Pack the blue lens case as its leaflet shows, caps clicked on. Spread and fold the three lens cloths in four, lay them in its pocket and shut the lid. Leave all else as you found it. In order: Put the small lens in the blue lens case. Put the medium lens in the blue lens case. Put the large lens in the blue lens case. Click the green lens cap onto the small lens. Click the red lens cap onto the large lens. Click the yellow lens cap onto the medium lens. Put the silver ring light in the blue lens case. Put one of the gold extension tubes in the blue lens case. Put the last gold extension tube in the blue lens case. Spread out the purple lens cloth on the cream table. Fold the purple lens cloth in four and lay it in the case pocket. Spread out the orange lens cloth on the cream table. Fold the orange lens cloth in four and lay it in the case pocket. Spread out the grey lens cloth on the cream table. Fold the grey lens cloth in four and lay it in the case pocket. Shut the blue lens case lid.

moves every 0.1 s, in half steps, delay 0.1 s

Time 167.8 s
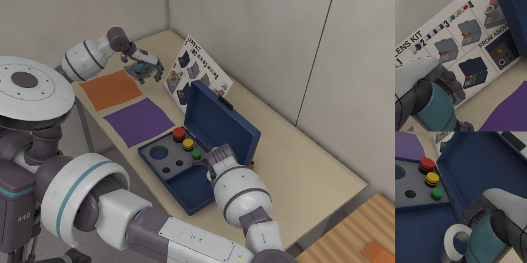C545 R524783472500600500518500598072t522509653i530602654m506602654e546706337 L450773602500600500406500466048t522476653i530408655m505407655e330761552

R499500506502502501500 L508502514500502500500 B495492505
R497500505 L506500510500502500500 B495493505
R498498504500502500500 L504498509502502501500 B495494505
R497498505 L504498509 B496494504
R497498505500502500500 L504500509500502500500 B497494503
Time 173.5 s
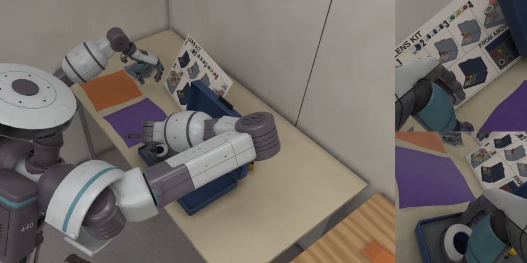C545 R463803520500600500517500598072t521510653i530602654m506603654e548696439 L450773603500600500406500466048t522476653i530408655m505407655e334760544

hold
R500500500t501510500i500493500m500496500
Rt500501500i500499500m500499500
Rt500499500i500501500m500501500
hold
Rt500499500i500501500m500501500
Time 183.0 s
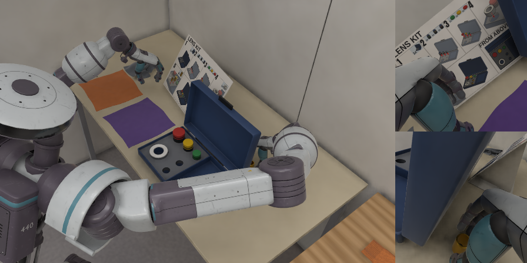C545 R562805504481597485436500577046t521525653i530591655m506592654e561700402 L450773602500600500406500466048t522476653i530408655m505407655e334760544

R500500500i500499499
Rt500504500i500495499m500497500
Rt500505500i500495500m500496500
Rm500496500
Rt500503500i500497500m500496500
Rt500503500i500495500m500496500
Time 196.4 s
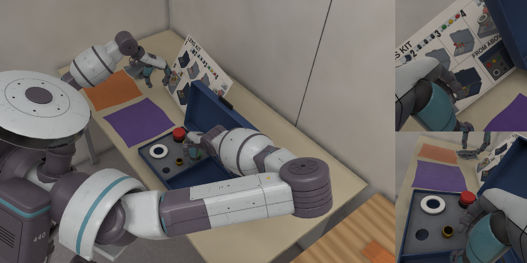C545 R498787496476597496483500599036t521530653i530586655m506586655e569682385 L460773596500600500406500466048t522476653i530408655m505407655e343760537

B497470500
B498474501
B498479501
B499486500
hold
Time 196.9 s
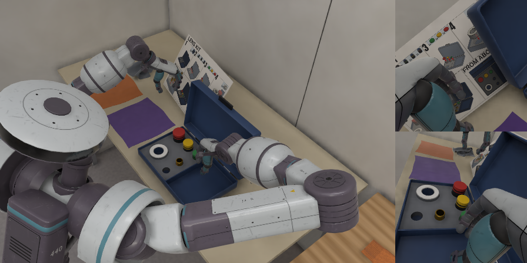C545 R510787487476597496483500598036t521530653i530586655m506586655e581682376 L472773587500600500406500466048t522476653i530408655m505407655e355760528

hold
hold
hold
hold
hold
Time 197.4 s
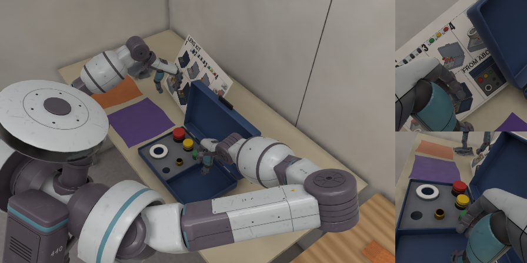C545 R511787487476597495483500598036t521530653i530586655m506586655e582682376 L473773587500600500406500466048t522476653i530408655m505407655e357760527

R511500488500498500500t500498500i500503500m500503500
R522498476500494500500t500494500i500506500m500506500
R539496462500492500500t500491500i500509500m500509500
R551496448499490502500t500493500
R560496440499488502500
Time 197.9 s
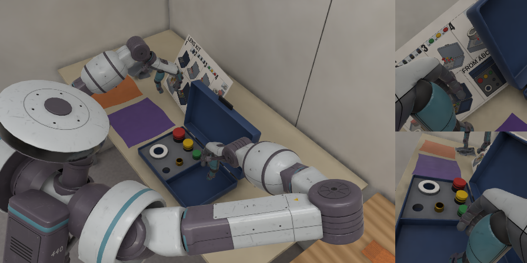C545 R516786482477597495479500598047t521524653i530592655m506592655e583682368 L473773586500600500406500466048t522476653i530408655m505407655e357760527

R566496434500486500500
R567498432500484500500e495564392
R567496432499484502500
R568494434499486502500
R570494438497486501500
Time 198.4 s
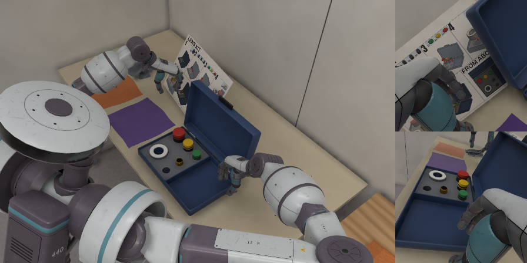C545 R536785462477597493466499594054t521521653i530595655m506595655e582696340 L473773586500600500406500466048t522476653i530408655m505407655e357760527

R574496452497484501500
R579498468498484499500
R584500491498482499500
R588500510497482501500
R591498525497482501500
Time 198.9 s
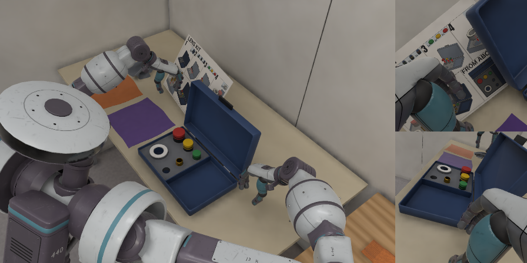C545 R557784453478597490453498588054t521521653i530595655m506595655e579703328 L473773586500600500406500466048t522476653i530408655m505407655e357760527

R594498533498482499500
R593498535498482499500
R589500537498484499500e515482581
R579502548499486497500e514490587
R566504559499490497500
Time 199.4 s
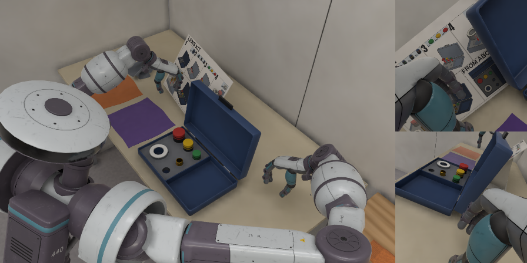C545 R579784460479597486440499580054t521521653i530595655m506595655e583696347 L473773586500600500406500466048t522476653i530408655m505407655e357760527

R554504573498494499500
R543506583
R533506589
R522508589
R505508587
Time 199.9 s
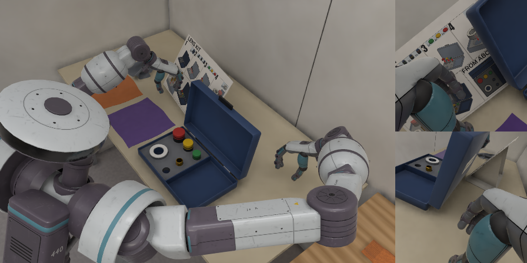C545 R593785482480597485436499577054t521521653i530595655m506595655e585695374 L473773586500600500406500466048t522476653i530408655m505407655e357760527

R488510585500500496500
R469510581
R453510577
R450512566
R459508555
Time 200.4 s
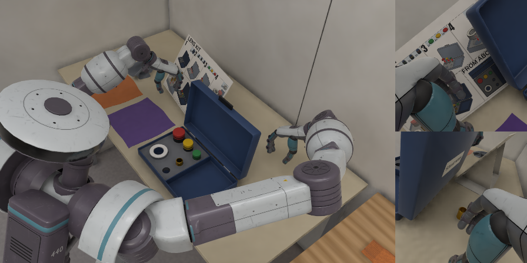C545 R588788502481597484436500577054t521521653i530595655m506595655e582697396 L473773586500600500406500466048t522476653i530408655m505407655e357760527

R469506540e496518525
R477504529
R488504514
hold
hold
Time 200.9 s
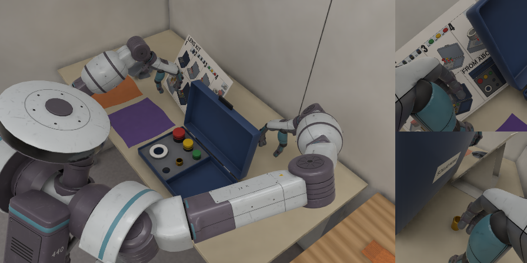C545 R580789513482597484436500577054t521521653i530595655m506595655e580700403 L473773586500600500406500466048t522476653i530408655m505407655e357760527

hold
hold
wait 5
R493502508
R486504513
R475506521
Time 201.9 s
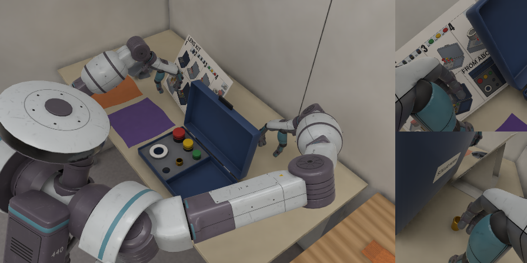C545 R580790513482597485436500577054t521521653i530595655m506595655e580700403 L473773586500600500406500466048t522476653i530408655m505407655e357760527

R469508524
R463508530
R462510532
R459512533
R462514532e492514523
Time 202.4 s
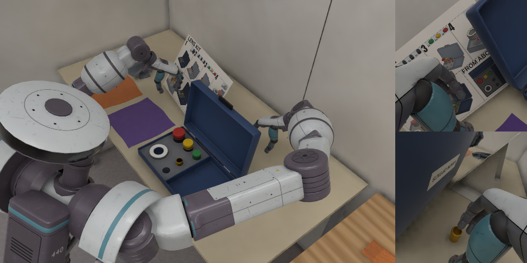C545 R571791520482597484436500577054t521521653i530595655m506595655e578700409 L473773586500600500406500466048t522476653i530408655m505407655e357760527

R465512526e496524516
R473514520
R482514513
R487510507
R494506503
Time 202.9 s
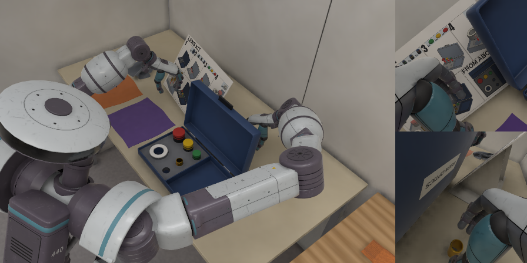C545 R563795526481597484436500577054t521521653i530595655m506595655e576704414 L473773586500600500406500466048t522476653i530408655m505407655e357760527

R497502501
hold
R500500500
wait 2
Rt500504500i500498500m500498500
R500504500t500503500i500499500m499500500
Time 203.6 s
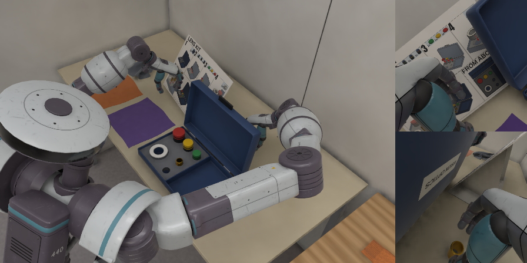C545 R562796527481597485436500577054t521521653i530595655m506595655e576705414 L473773586500600500406500466048t522476653i530408655m505407655e357760527

R498510499t501509499i500496499m500498499
R498512499t500502500i500499500m500498500
R498512499t500502500i500498500m500499500
R500512500t499498500i500500501
R500512500t500501500i500499500m500499500
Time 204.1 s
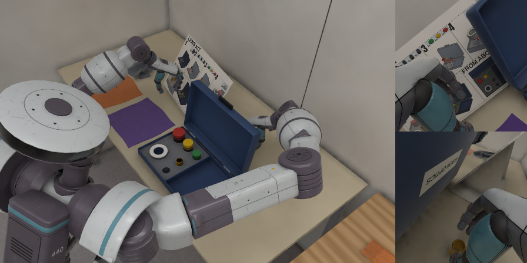C545 R562799527481597485436500577046t522526653i530592654m506593654e576706414 L473773586500600500406500466048t522476653i530408655m505407655e357760527

R500510500t500498500i500499500m500498500
R498510499t500499500
R499512497
R499512497
R500512500
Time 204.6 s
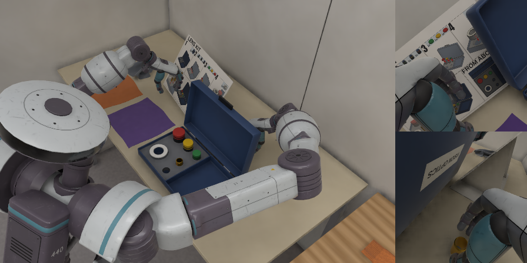C545 R562801526481597485436500577046t521525653i530591655m506591654e576708415 L473773586500600500406500466048t522476653i530408655m505407655e357760527

R500512500
R498512499
R498508499
R500504500
hold
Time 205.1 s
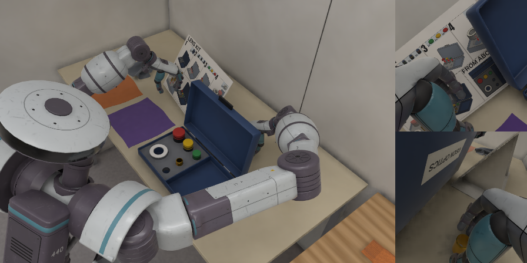C545 R562805526481597485436500577046t521525653i530591655m506591654e576709415 L473773586500600500406500466048t522476653i530408655m505407655e357760527

hold
Ri500499500
Rt500504500i500496500m500496500
Ri500495500m500495500
Rt500504500i500495500m500495500
Rt500504500i500495500m500495500
Rt500504500i500495500m500495500
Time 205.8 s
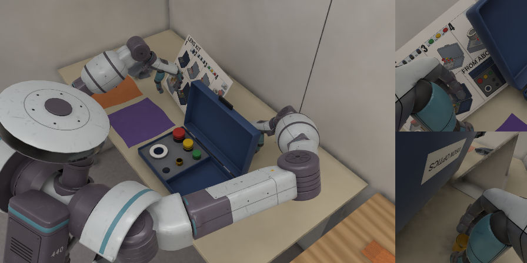C545 R562805526481597485436500577037t522529653i530587655m506587654e576709415 L473773586500600500406500466048t522476653i530408655m505407655e357760527

Rt500504500i500495500m500495500
Rt500504500i500495500m500495500
Rt500504500i500495500m500495500
Rt500504500i500495500m500495500
Rt500499500i500495500m500501500
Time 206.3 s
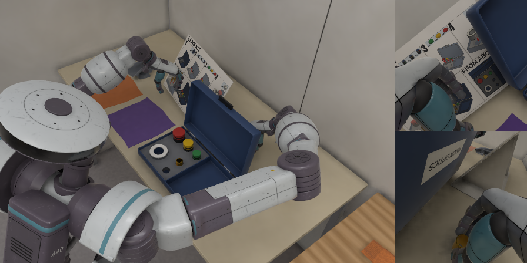C545 R562805526481597485436500577024t522534653i530578655m506579655e576709415 L473773586500600500406500466048t522476653i530408655m505407655e357760527

Rt500503499i500498499m500499499
Rt500508498i500497499m500498499
Rt501512497i500496498m500496499
Rt500509498m500497499
hold
